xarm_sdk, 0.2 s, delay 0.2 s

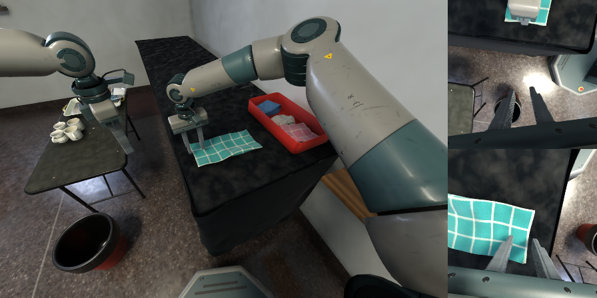R 616 63 42, 2 -5 -100, -33 94 -5, 43. L 528 265 162, 0 0 -100, -82 -57 0, 34. Base. Head -6 46. Camera 136 -6 523, 69 -7 -72, -10 -100 0
right.set_servo_cartesian([615.5, 63.1, 42.5, -177.0, 0.0, -160.4])
right.set_gripper_position(288)
left.set_servo_cartesian([527.6, 264.7, 161.6, -179.9, 0.0, -55.3])
left.set_gripper_position(226)
base.move(0.0, 0.0, 0.0)
head.move(-5.7, 45.8)

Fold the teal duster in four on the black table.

right.set_servo_cartesian([614.2, 67.0, 14.2, -177.1, 0.1, -160.4])
left.set_servo_cartesian([527.4, 264.7, 161.7, -179.9, 0.0, -55.3])
base.move(0.1, -0.1, 0.0)
